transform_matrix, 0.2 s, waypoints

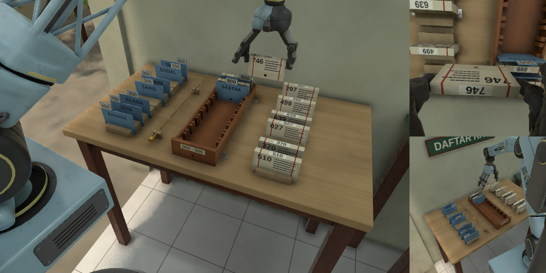R 841 -162 199, 0 0 -100, -14 99 0, 118, tips 0 -75 176, 30 100 175, 0 67 178, -30 98 176. Base. Camera -18 -456 613, 65 41 -64, 52 -85 -2
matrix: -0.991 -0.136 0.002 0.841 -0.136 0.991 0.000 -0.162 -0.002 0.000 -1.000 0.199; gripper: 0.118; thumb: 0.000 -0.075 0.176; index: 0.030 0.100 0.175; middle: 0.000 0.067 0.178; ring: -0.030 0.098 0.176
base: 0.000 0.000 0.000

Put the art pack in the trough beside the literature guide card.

matrix: -0.991 -0.137 -0.003 0.819 -0.137 0.991 0.004 -0.108 0.002 0.005 -1.000 0.207; gripper: 0.103; thumb: 0.000 -0.065 0.178; middle: 0.000 0.051 0.179
